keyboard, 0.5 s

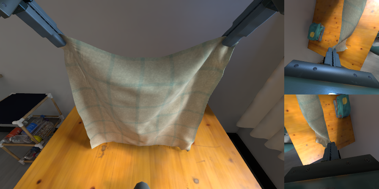R 171 45 249, -21 85 49, 9 -48 87, 2. L -170 49 259, 24 85 47, 3 48 -88, 2. Base. Head 0 36. Camera 1223, 0 59 81, 100 0 0

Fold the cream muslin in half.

R> d3 f14 w28 k2 e1 l4 L> a5 f14 w28 k2 q1 j4
